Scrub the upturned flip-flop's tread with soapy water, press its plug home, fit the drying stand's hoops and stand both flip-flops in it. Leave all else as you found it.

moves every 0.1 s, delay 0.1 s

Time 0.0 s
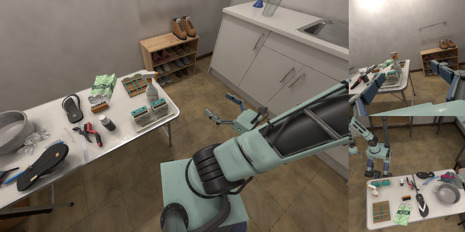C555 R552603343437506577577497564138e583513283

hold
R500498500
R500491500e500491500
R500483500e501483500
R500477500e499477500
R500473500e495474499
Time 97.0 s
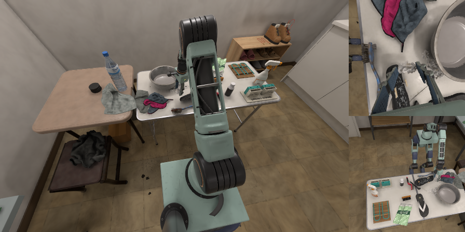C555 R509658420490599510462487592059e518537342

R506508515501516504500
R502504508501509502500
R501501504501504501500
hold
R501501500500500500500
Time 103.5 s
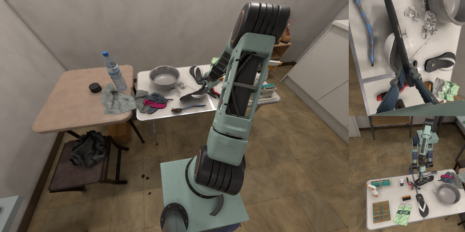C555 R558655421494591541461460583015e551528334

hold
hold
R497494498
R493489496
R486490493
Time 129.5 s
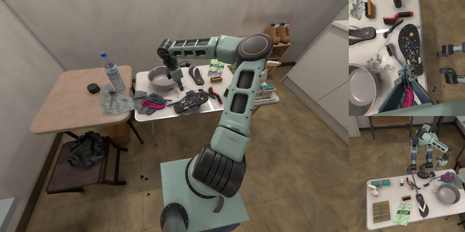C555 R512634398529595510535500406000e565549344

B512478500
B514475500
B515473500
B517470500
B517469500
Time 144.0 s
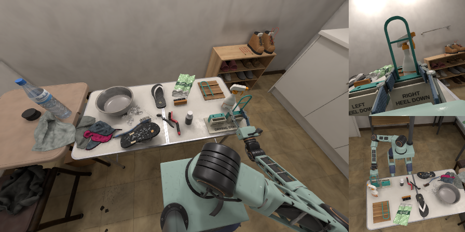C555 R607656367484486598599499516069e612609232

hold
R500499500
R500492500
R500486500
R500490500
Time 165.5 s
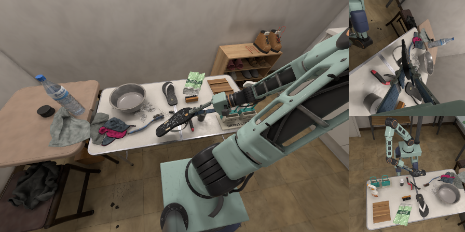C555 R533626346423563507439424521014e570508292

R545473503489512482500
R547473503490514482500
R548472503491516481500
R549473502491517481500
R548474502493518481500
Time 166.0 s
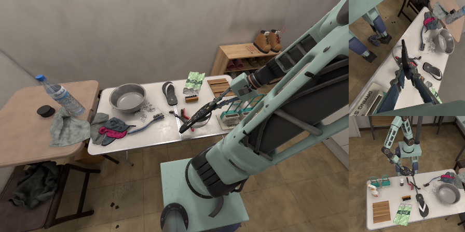C555 R558611348452588508426455551014e550498282

R549476503494519480500
R549476502495520480500
R550477503497521480500
R550477503499521479500
R551478503499522478500
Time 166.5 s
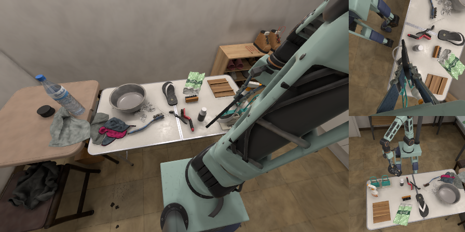C555 R584598349491599510440487579014e540496276

R551480504501522479500
R549483505503521480500
R545486507503520480500
R537490512503517483500
R523498522503511488500
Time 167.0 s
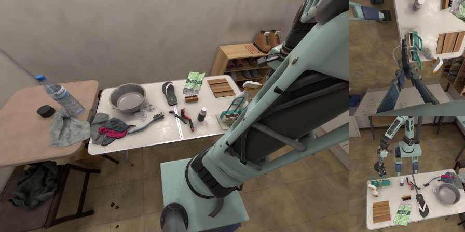C555 R610588352533594507475502597014e541496278

R507505528502505495500
R499507527501501498500e516505515
R497506522
R498504513
R498501507
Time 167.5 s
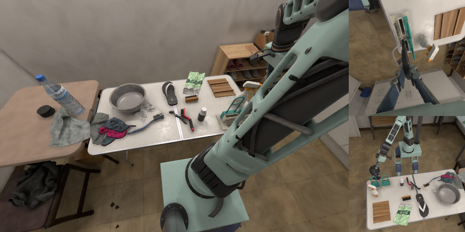C555 R613590363541591506482502598014e547498284

R499501502
hold
hold
hold
R509500502500501500500
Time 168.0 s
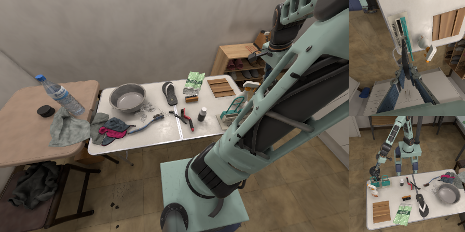C555 R613591365541591506482501598014e548499285

R518502504
R519505505
R514507503
R508508501
R503510500
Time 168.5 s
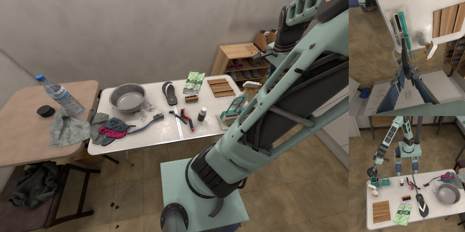C555 R620593367540591506483501598014e553501289

R499510500
R499509500
R500505500
R500502500
hold
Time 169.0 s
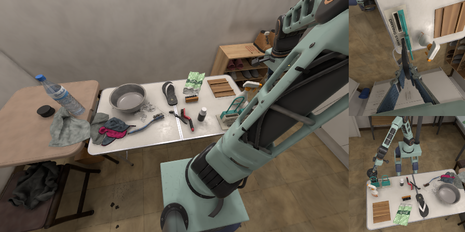C555 R621598367541591506483501598014e554501290

hold
R500503497500500500506
R500508495500500500508
R500515495
R500520498
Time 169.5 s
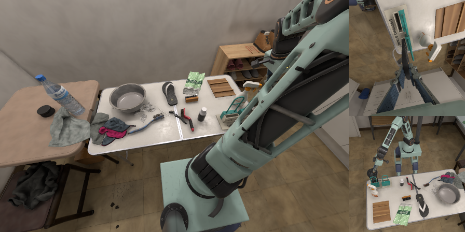C555 R621600366541591506483501598015e554501290

R500523501
R499521503499500500500
R499516503
R499510502
hold
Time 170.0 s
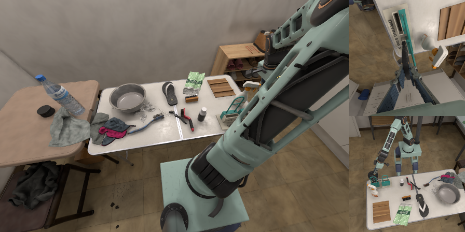C555 R621611366541591505483502598015e557504295

hold
hold
R500502500500500500523
hold
hold
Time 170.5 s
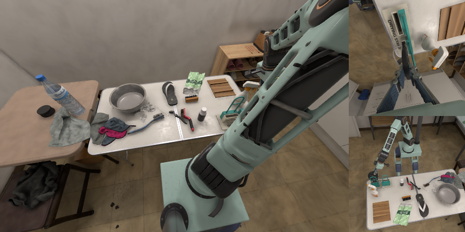C555 R620611366541591506483502598021e557504295

hold
hold
hold
R498494500
R493484499
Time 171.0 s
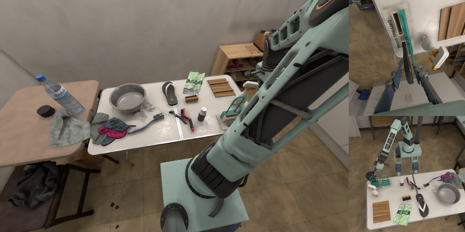C555 R620612366541591506483502598038e557504295

R487475501501500501500
R482472505502499502500
R479479516505498505507
R475491529509496508500e501499495
R471501539513495510513e506501498
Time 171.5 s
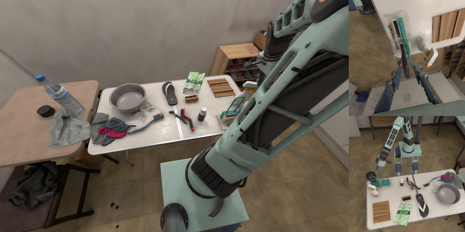C555 R612600371536593512481495598043e552501290

R467505542515495512500
R462504542516496512508
R459502540517497512500
R456500536517498513508
R454498533518500514500
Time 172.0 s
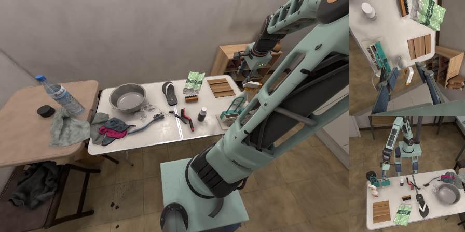C555 R594601391517591537478467592059e554501290

R451497532519503514510
R449496530520506515500
R450498528520509516513
R451501527521513517500
R453508525520518519516
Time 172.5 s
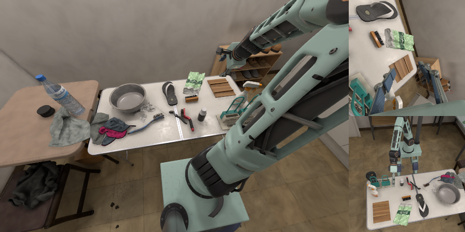C555 R565599409498572569502431572085e557501288

R457518522517523520500e524515525
R461529519512526519516e515520543
R465539515507526517500
R471547510501526516512
R472549507496524515500
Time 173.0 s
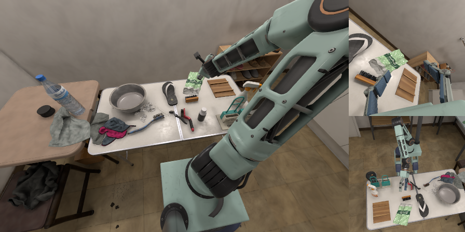C555 R544614419512557581553427543108e565513310

R470549506492522514504
R470547504490519512500e487532545
R466545503487518513500e487532540
R463540502484516513500e486531534
R459534502481513514500e487532531
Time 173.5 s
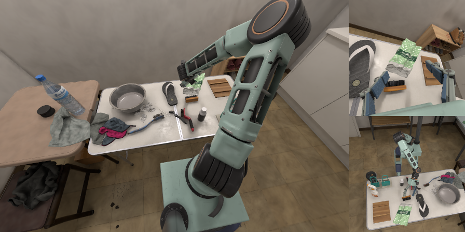C555 R527639422525575561583451527116e557531334

R456528502479511514500e490536529
R453519503477509515500e492540527
R453509504476506515500e490542525
R459500505479503514500e487539522
R468497504483502512500
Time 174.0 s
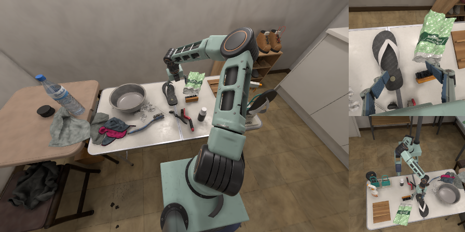C555 R502649423509597521596486525116e551552349

R478496503488501508500
R488498502494500504500
R494499501498500502500
hold
hold
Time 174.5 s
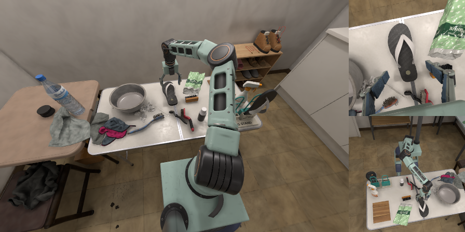C555 R494648424499600505597500525116e546559352

hold
hold
hold
R501500501
hold
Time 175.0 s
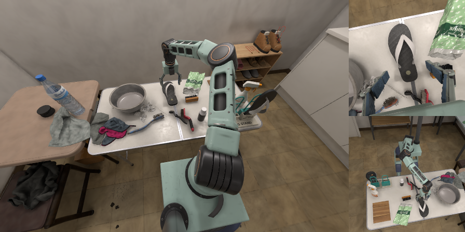C555 R494648424499600505597500525116e546559352

hold
hold
R499509501
R497520502500500500497
R495531502
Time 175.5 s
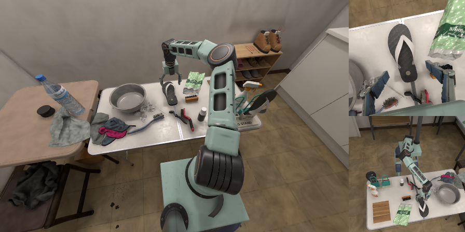C555 R494651425499600505597500525116e546561353

R495535502500500500493
R496533502
R498528501500500500495
R499524500
R501521500
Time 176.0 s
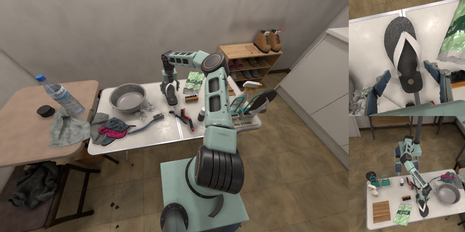C555 R492668426499600504597500525104e542571356

R500514501
R500509500
R500504500
hold
hold
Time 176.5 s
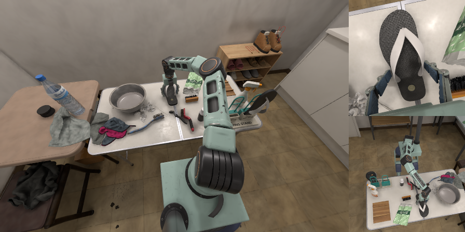C555 R492673426499600505597500525104e542574356

R500500500500500500460
R500500500500500500460
R499500500500500500460
R499500500500500500463
hold
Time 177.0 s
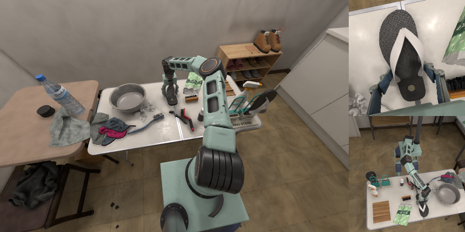C555 R492673426499600505597500525092e542574356

R500500500
hold
hold
hold
hold
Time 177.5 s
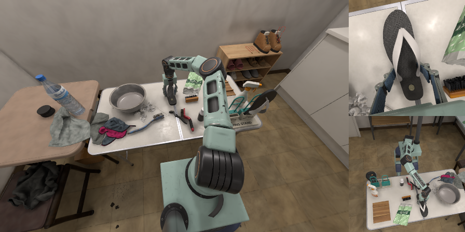C555 R492673426498600505597500525071e542574356

hold
hold
hold
hold
hold
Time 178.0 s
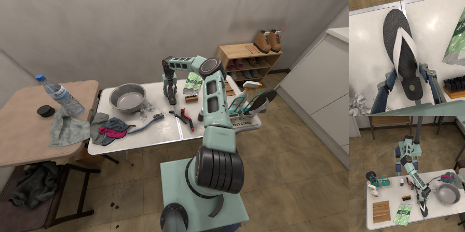C555 R492673426499600504597500525065e542574356

R500499500
hold
hold
R500488500
R500477500
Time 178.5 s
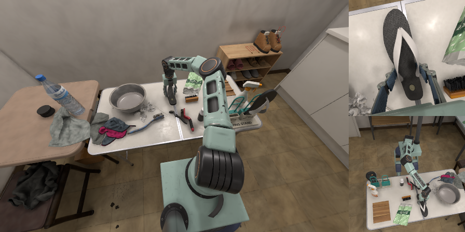C555 R492673426499600504597500525065e542573356

R505468499501502500500
R513465497502503501500
R525464495504506502500
R535466493506508502500
R541467491506509501500
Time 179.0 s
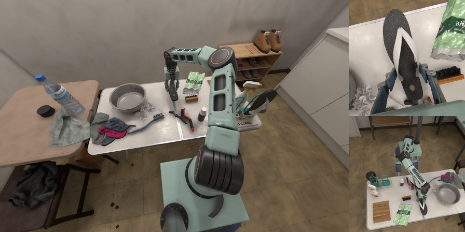C555 R497657425498600509598500520065e550561352

R543468490506509501500
R545469489506509501500
R546469488506508501500e533470467
R543469487506507500500e529473466
R544469486506507500500e525472464
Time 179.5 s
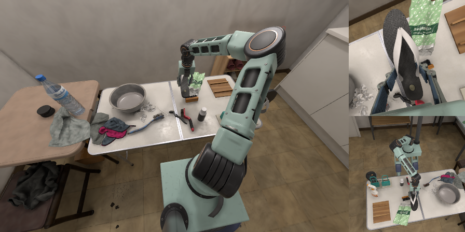C555 R523638419498597523600501502065e573539332

R545469485506506500500
R544471485506505500500
R543472483506505499500
R543471481506505499500
R543471479507504499500
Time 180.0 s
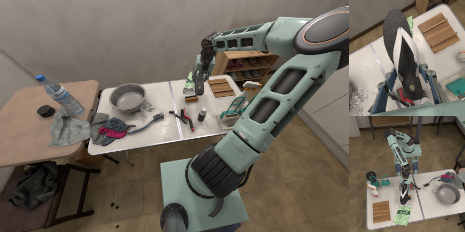C555 R547622410502594535600501492065e582524309

R542473478508503499500
R541474476509503500500e508483448
R541475474509503500500e506486446
R541477472510503499500e501487443
R540478469512503499500e498490441
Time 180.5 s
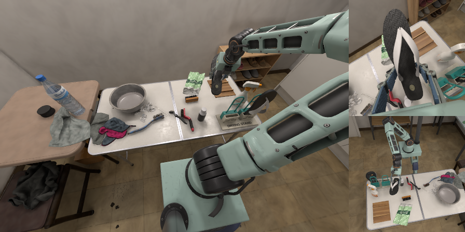C555 R570608397505586550599502486065e585514279

R539480466514502499500e495493436
R537483463515501499500e493498435
R535487460517501498500e488501435
R533491458519500498500
R524498460520498498500e464488464
